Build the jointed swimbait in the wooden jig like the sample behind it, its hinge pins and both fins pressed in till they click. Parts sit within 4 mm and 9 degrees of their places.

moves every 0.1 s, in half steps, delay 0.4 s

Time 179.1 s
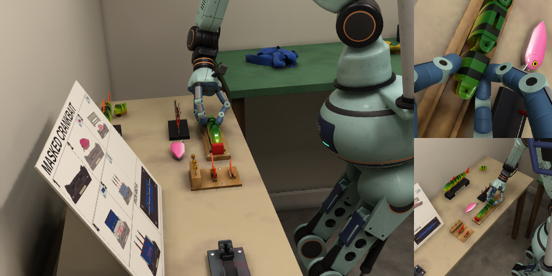C522 R493630596500573432401493492018t500467647i507504646m491505647e531507626

hold
Rt500494500
Rt500494500i502502500m498502500
Rt500497500i502502500m498502500
Rt500499500i502502500m498502500
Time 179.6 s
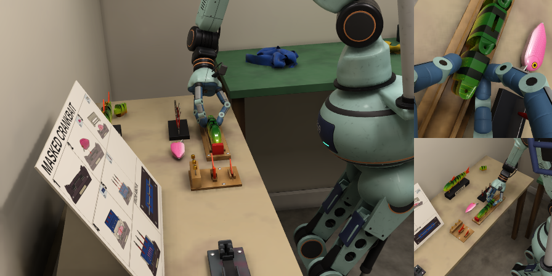C522 R493630596500573432401493492023t500463647i509505646m490505647e531507626

Ri503501500m497502500
Ri503501500
Ri503501500m497501500
Ri503502500m497501500
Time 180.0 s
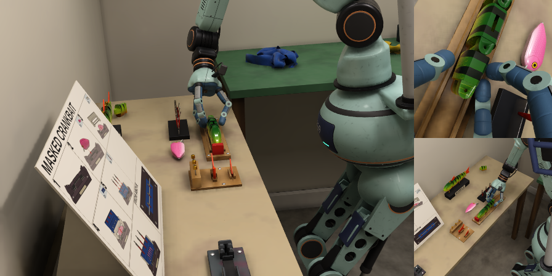C522 R493630596500573432401493492031t500459647i512507646m487508647e530507626

Ri503502500m497501500
Ri503502501m498502500
R500496500i503502501
R500478500
R499456501i501501500
R496432504501502499500
R486420511503506497500
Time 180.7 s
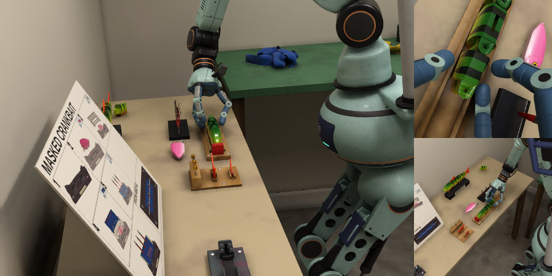C522 R493630596500573432401493492038t500459647i517510647m482510647e531506626

R461428532506510497500
R434448553508514497500
R417476564510518496500
R414498567510522496500
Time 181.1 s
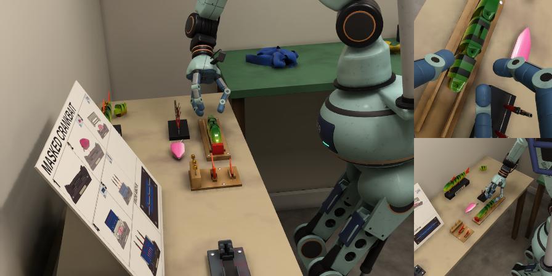C522 R491617598499574433400494494039t500459647i518510647m482511647e539499624

R413504569511524497500
R412504570514528497500
R410506572514530497500
R412508570514530500500
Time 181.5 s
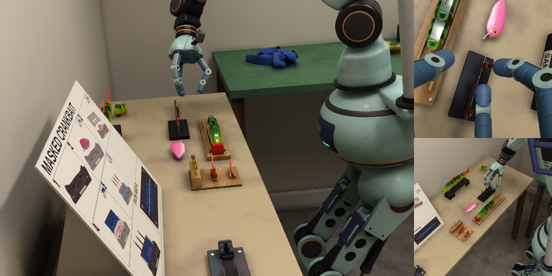C522 R472610613492579440400497509039t500459647i518510647m482511647e538500627

R412508567513530501500
R410506569513532501500
R412506570511532503500
R412508570510528504500
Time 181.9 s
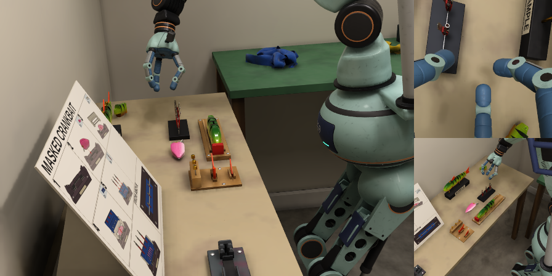C522 R453612629482585451405497530039t500459647i518510647m482511647e531507632

R414512567507526504500
R423520559507522504500
R449530537506514503500
R479538516503506503500
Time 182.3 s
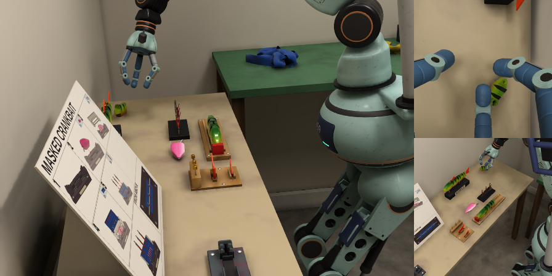C522 R435613642473588461412494548039t500459647i518510647m482511647e524518637

R494526503
R500510500
hold
hold
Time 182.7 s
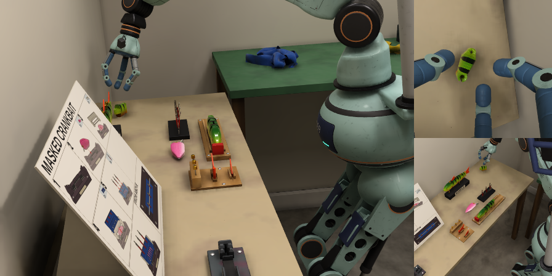C522 R424619651468589467418491556039t500459647i518511647m482511647e518528640

R500520500500506500500
R500540503500510500500
R500548503500508500500
R500542503
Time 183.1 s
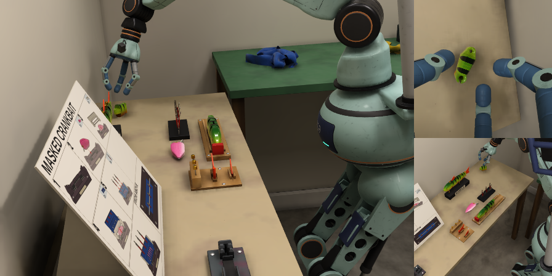C522 R424620652467589468418490557039t500459647i518511647m482511647e518529640

R500536500
R500530500
R500522500
R500516500
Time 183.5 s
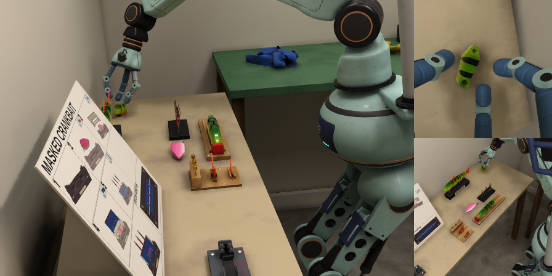C522 R424629652466589469421491561039t500459647i518511647m482511647e517532641

R500508500
hold
hold
R499500501t500506500i498498500m502498500
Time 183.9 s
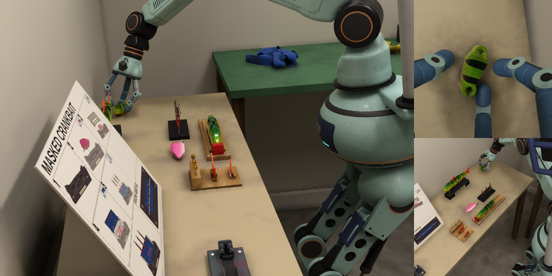C522 R424634652466589469421491561039t500459647i518511647m482511647e515535641

Rt500504501
R500500500t500504501i497498500m502498500
Rt500505500i497499500m503499500
Rt500506500i497499500m503499500
Rt500506499i497499500m503499500
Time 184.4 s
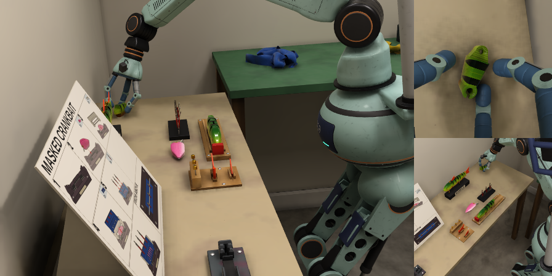C522 R424634652466589469421490561033t500463647i516509647m484509647e515535641

Rt500506500i497498500m502498500
Rt500506499m502498500
Rt500505500i498498500m503498500
Ri497498500m503498500
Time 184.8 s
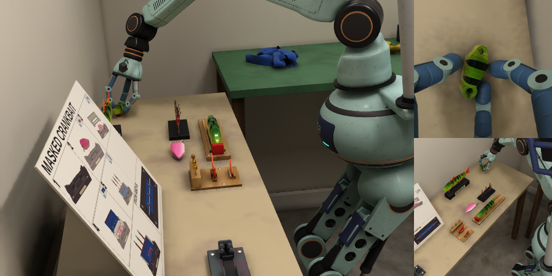C522 R424634652466589469421490561026t500469647i514508647m486508647e515535641

Rt500503500m504498499
Rt500505499m504497498
R500496500t500506498i497498499m504497498
R500476500t500507498i497497499
R507452499500498500500
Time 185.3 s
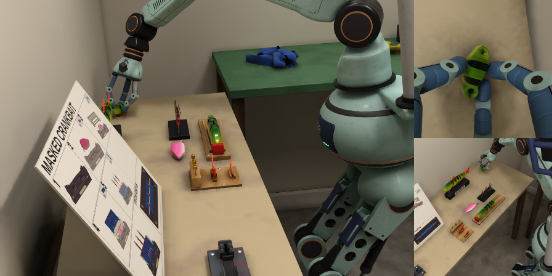C522 R424634652466589469421490561019t500474647i511507647m489507648e515535641

R538444495500492500500m502498499
R571450491500486500500t500504498i498497499
R595468489500482500500
R607488488501478499500
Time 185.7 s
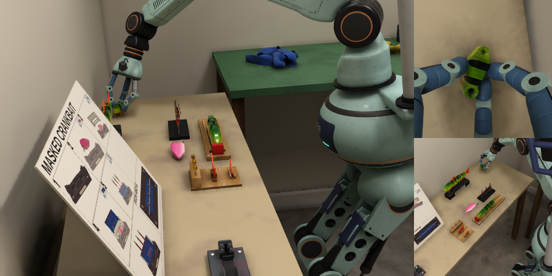C522 R425629652466589469421490560016t500475647i510507648m490507647e517532641

R613498485500474497500
R612500481500472497500
R609500472500472497500
R606498461499472499500
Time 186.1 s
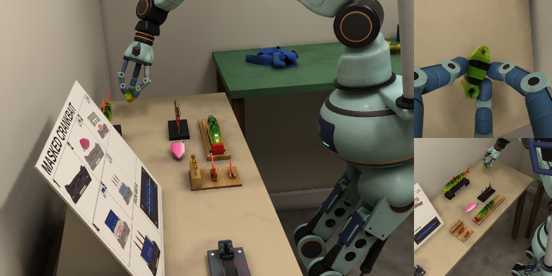C522 R443622650469589466414489550016t500475647i510507648m490507647e527515639

R600498447499472499500
R591498433499472499500
R578496420499474499500
R567496409499476499500
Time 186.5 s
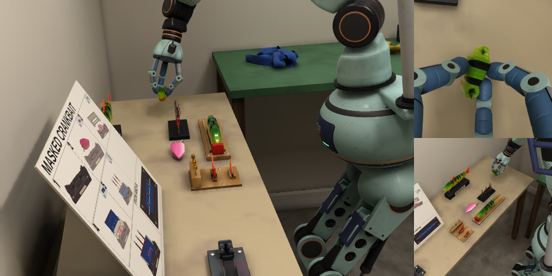C522 R467621643477589460406490531016t500475647i510507648m490507647e536505637

R559502409500478500500
R552510416499482499500
R532524447499490499500
R513534479
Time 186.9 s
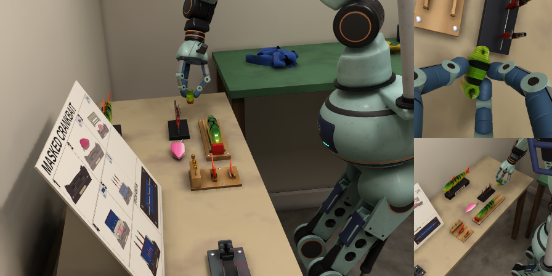C522 R485620626485589456401490513016t500475647i510507648m490507647e543496629

R503524494499498499500
R500508500
hold
hold
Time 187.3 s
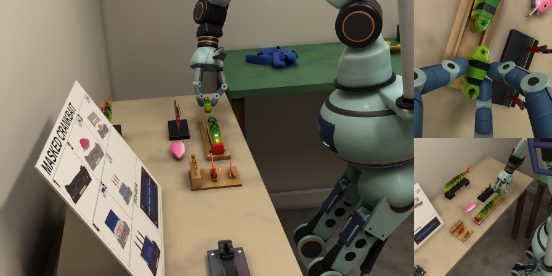C522 R492624614489589455401490505016t500475647i510507648m490507647e543496625

R499514496497500503500
R500526492494502503500
R501526490494502503500
R501516487
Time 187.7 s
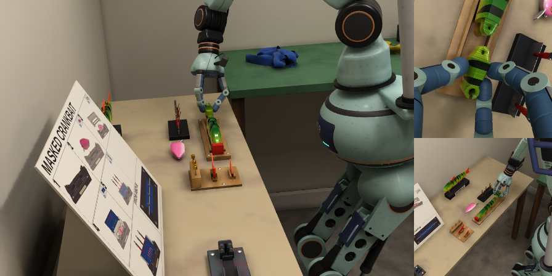C522 R492626614490589455401490504016t500475647i510507648m490507647e542496625

R503508483
R503502480
R503500480
R501500484
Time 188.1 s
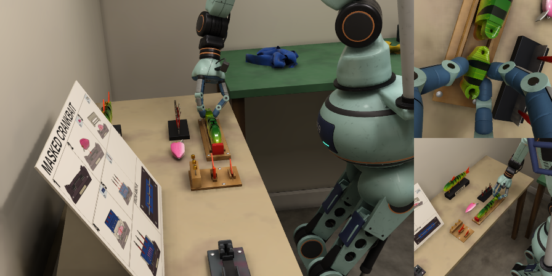C522 R492631612487587452401488505016t500475647i510507648m490507647e539499626

R500500492
hold
hold
Rt500496500i503501500m497501500
